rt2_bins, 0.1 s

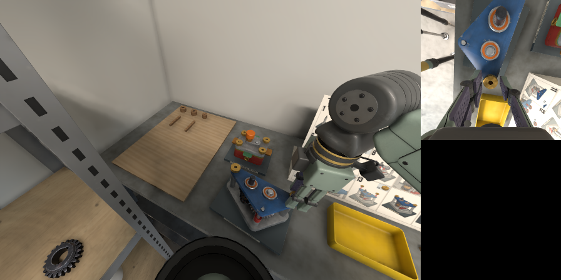R 424 -190 146, 0 0 -100, 97 -25 0, 35. Base. Head 3 44. Camera 238 5 493, 72 4 -69, 5 -100 0

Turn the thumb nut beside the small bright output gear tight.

0 128 128 128 128 128 170 180 128 128 128 128 128
